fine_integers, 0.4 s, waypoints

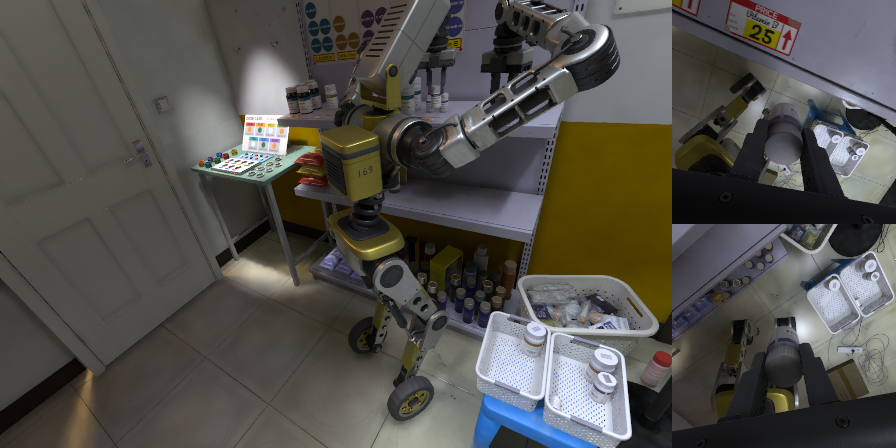R 340 -134 1201, 0 0 -100, 17 -99 0, 30. L 340 134 1201, 0 0 -100, 65 -76 0, 30. Base. Camera -415 -784 1448, 27 80 -53, 90 -41 -15
33969,-13415,120059,31283,2693,-29,2987,34016,13406,120148,-29403,-10936,10,3033,0,0,0

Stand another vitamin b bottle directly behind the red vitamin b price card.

33984,-13440,120078,31282,2814,-7,25,34067,13358,120202,-29488,-11005,-24,26,1120,81,1821
